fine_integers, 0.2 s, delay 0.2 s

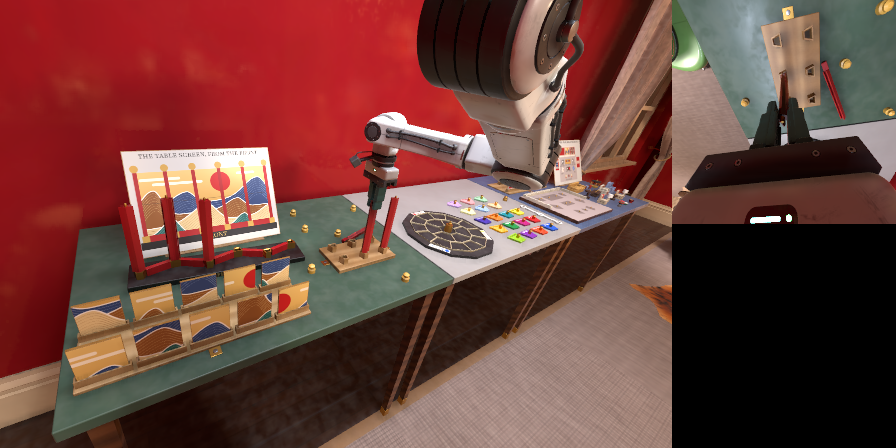R 745 -276 199, 0 0 -100, 100 1 0, 15. Base. Camera 110 303 570, 72 -51 -47, -52 -85 13
74508,-27558,19940,-22064,-22357,63,1531,0,0,0

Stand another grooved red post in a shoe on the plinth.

74531,-27573,20603,-22092,-22342,35,0,2,0,0
